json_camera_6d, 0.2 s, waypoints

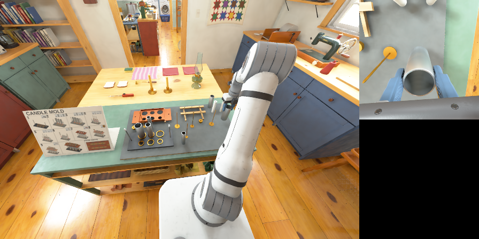R 328 -74 826, 0 65 76, 99 -12 10, 45. Base. Head -7 49. Camera 739, 0 -66 -75
{"arm": {"position": [0.328, -0.074, 0.826], "rotation": [-0.154, -0.748, 0.645, 0.988, -0.118, 0.100], "gripper": 0.045}, "base": [0.000, 0.000, 0.000], "head": [-0.122, 0.855]}

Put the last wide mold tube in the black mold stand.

{"arm": {"position": [0.326, -0.109, 0.784], "rotation": [-0.154, -0.748, 0.646, 0.988, -0.117, 0.100], "gripper": 0.034}, "base": [0.000, 0.000, 0.000], "head": [-0.120, 0.855]}
